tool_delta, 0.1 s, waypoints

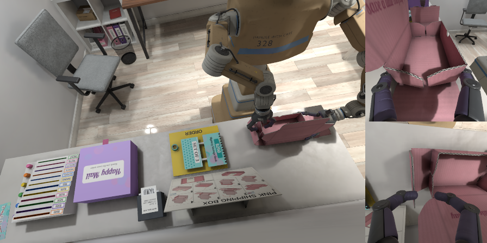R 294 863 364, 17 97 -18, 98 -15 14, 31, tips 0 -24 130, 0 24 131. L 530 936 402, -88 47 -12, -13 0 99, 126, tips 0 74 146, 0 -75 146. Base. Camera 1767, -11 89 44, 99 12 0

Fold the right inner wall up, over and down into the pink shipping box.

R489454488471502500501t500499500i500500500 L498501502499500500492t500490503i500519506 B500500500
